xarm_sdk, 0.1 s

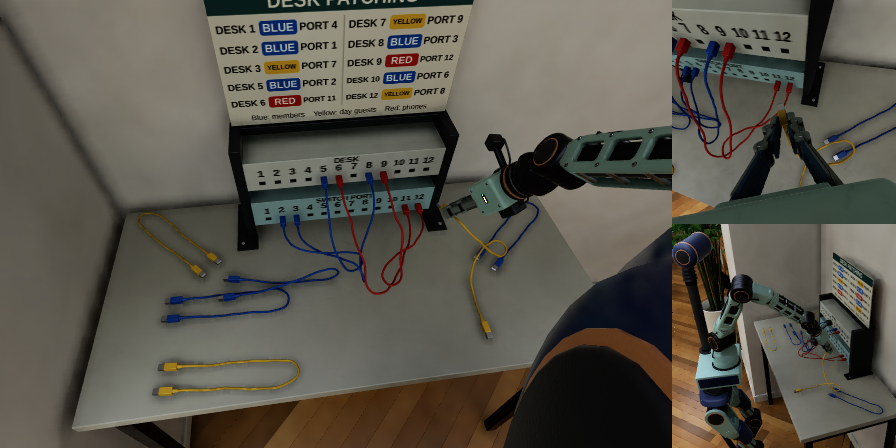R 570 -4 193, 43 30 -85, 57 -82 0, 13. Base. Camera -2 252 820, 64 -1 -77, 1 -100 2
arm.set_servo_cartesian([569.7, -3.5, 192.6, 179.7, -31.3, 35.2])
arm.set_gripper_position(78)
base.move(0.0, 0.0, 0.0)

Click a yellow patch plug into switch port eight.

arm.set_servo_cartesian([575.6, 23.9, 193.6, 179.7, -31.3, 26.2])
arm.set_gripper_position(38)
